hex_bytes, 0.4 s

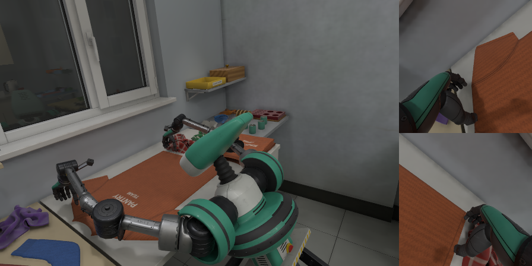R -246 609 1431, 0 100 0, -79 1 62, 67, tips 15 6 125, 21 88 125, 4 88 125, -12 89 122, -27 91 108. L -638 608 931, 0 100 -1, 79 0 -62, 71, tips 15 -3 124, 21 -89 126, 4 -90 125, -12 -89 122, -28 -92 108. Base. Camera 1442, -3 35 94, 100 9 0

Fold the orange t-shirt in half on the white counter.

8077F08118008008004BF8007EA8017FF81380080080080080080080080080080080D80A8178008008005D18007BA80380081F80280081B800800800800800800800800800800
